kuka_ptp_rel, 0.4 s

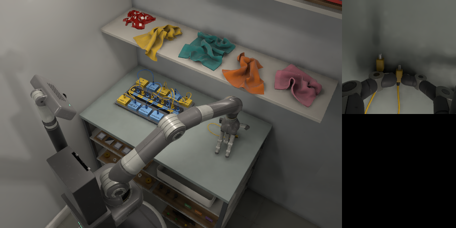R joints 19 45 13 64 -39 83 132, 736 -170 3, 2 -10 -99, -94 -33 1, 6, tips 0 -16 157, 30 125 157, 0 13 160, -30 123 158. Torso joints 533. Base. Camera -233 -691 1381, 46 48 -74, 73 -69 0

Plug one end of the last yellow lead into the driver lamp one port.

PTP_REL {A1 -0.22, A2 -5.20, A3 0.43, A4 5.51, A5 1.45, A6 0.09, A7 1.13}
GRIP(0.0)
